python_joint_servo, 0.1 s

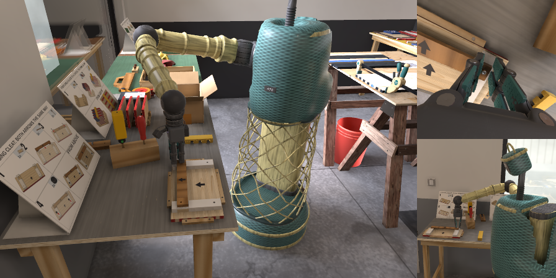R joints 107 38 65 100 101 74 -80, 762 -135 63, 0 1 -100, -66 -75 -1, 20. Torso joints 612. Base. Camera 1473 479 695, -72 -47 -51, -55 83 0
arm.servo_j([1.864, 0.655, 1.142, 1.753, 1.763, 1.286, -1.401])
arm.gripper.move(0.020)
torso.move(0.612)
base.move(0.000, 0.000, 0.000)

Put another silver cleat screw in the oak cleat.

arm.servo_j([1.867, 0.654, 1.144, 1.753, 1.766, 1.289, -1.402])
